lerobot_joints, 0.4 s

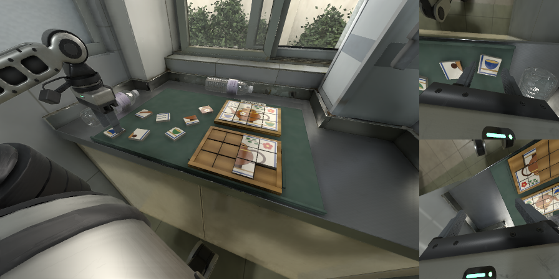R joints 145 22 -113 80 -41 101 -127, 399 -99 261, 0 0 -100, 0 100 0, 110. L joints 97 113 -80 117 95 -106 8, 228 504 38, -1 0 -100, -8 100 0, 56. Torso joints 220. Base. Head 34 42. Camera 109 47 300, 61 42 -67, 56 -83 0
{"right_j1.pos": 145.1, "right_j2.pos": 21.5, "right_j3.pos": -112.9, "right_j4.pos": 80.2, "right_j5.pos": -40.9, "right_j6.pos": 100.6, "right_j7.pos": -127.3, "right_grip.pos": 100, "left_j1.pos": 96.9, "left_j2.pos": 113.1, "left_j3.pos": -79.8, "left_j4.pos": 116.7, "left_j5.pos": 95.2, "left_j6.pos": -106.3, "left_j7.pos": 8.5, "left_grip.pos": 51, "t1.pos": 220.3, "forward.pos": 0.0, "left.pos": 0.0, "turn_left.pos": 0.0, "pan.pos": 34.4, "tilt.pos": 42.0}

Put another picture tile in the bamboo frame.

{"right_j1.pos": 145.0, "right_j2.pos": 21.6, "right_j3.pos": -112.9, "right_j4.pos": 80.3, "right_j5.pos": -40.9, "right_j6.pos": 100.5, "right_j7.pos": -127.3, "right_grip.pos": 100, "left_j1.pos": 96.8, "left_j2.pos": 113.2, "left_j3.pos": -80.4, "left_j4.pos": 117.0, "left_j5.pos": 94.9, "left_j6.pos": -105.6, "left_j7.pos": 8.6, "left_grip.pos": 51, "t1.pos": 220.5, "forward.pos": -0.1, "left.pos": 0.0, "turn_left.pos": 0.0, "pan.pos": 34.3, "tilt.pos": 42.0}
